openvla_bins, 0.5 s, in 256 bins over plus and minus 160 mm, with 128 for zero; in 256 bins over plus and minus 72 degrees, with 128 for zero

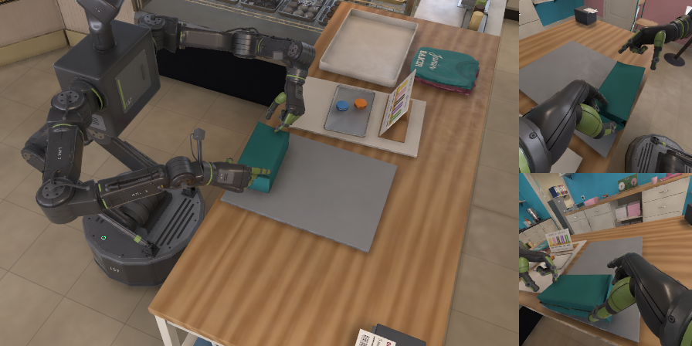R -29 -18 1360, 35 -16 92, 91 27 -30, 72, tips 15 -12 123, 15 105 124, 6 44 74, -10 40 66, -21 39 60. L 41 -154 1494, -61 63 48, -42 -77 48, 23, tips 15 -20 124, 15 -73 126, 7 -44 74, -10 -40 66, -21 -39 60. Base. Camera 1114, 1 -67 -75

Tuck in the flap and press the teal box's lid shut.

137 144 85 103 143 134 110 128 146 129 128 112 129 128 128 128 128 128 128 128 128 128 126 136 137 128 128 128 61 128 128 128 128 128 128 128 128 128 128 128 128 128 128 128 128 128 128
